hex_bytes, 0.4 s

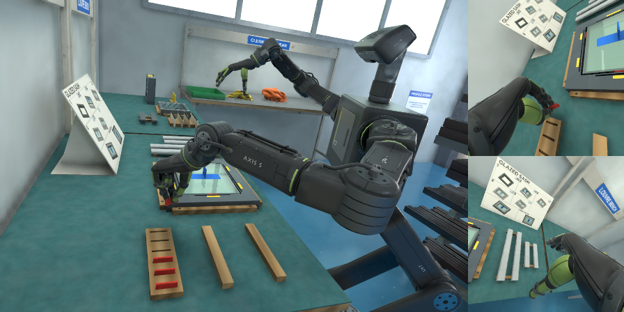R 13 160 1262, -17 99 2, -98 -17 10, 96, tips 15 -12 123, 21 106 124, 4 106 125, -13 107 122, -28 104 102. L -102 363 661, -6 100 4, 82 7 -56, 0, tips 15 -38 124, 25 -52 125, 7 -53 125, -10 -42 56, -22 -41 51. Base. Camera 454, 5 34 94, 99 -14 0

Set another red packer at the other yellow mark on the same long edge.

7FC801802800800800000800800800800800800800800800800800800800800800A6765681D7F17B947BFFF800800800800800800800800800800800800800800800800800800
